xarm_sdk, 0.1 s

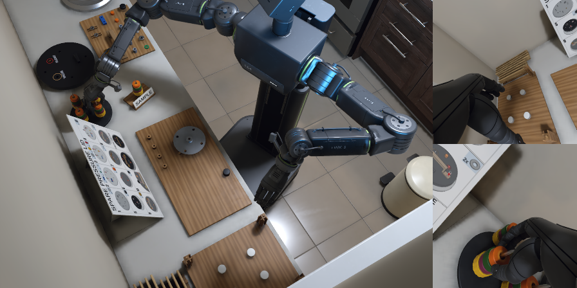R 543 -493 104, 0 0 -100, 94 -35 0, 25, tips 12 20 104, 20 58 105, 5 58 105, -8 35 47, -18 35 43. L 482 278 316, 0 0 -100, -100 0 0, 81, tips 13 10 103, 18 -89 104, 3 -90 105, -11 -90 102, -24 -88 86. Base. Camera 969 443 1515, -37 -28 -88, -63 77 2
right.set_servo_cartesian([542.9, -493.1, 103.6, 179.9, 0.2, 69.2])
right.set_gripper_position(266)
right.move_thumb(12.4, 19.9, 104.3)
right.move_index(20.0, 57.9, 105.3)
right.move_middle(5.2, 57.6, 104.9)
right.move_ring(-8.2, 35.2, 47.1)
right.move_little(-18.4, 34.7, 43.2)
left.set_servo_cartesian([482.3, 277.9, 316.2, 179.9, 0.1, -90.0])
left.set_gripper_position(850)
left.move_thumb(12.6, 10.3, 103.3)
left.move_index(17.7, -89.1, 104.2)
left.move_middle(3.3, -89.6, 105.2)
left.move_ring(-10.5, -90.1, 102.1)
left.move_little(-23.7, -87.9, 85.7)
base.move(0.0, 0.0, 0.0)

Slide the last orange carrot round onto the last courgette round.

right.set_servo_cartesian([543.2, -493.0, 105.2, 179.9, 0.2, 69.2])
right.set_gripper_position(108)
right.move_thumb(12.4, 22.9, 103.8)
right.move_index(20.0, 55.4, 104.8)
right.move_middle(5.2, 56.1, 104.4)
right.move_ring(-8.3, 34.9, 47.3)
right.move_little(-18.1, 34.8, 43.3)
left.set_servo_cartesian([482.4, 278.0, 316.1, 179.9, 0.0, -90.0])
base.move(0.1, 0.1, 0.0)
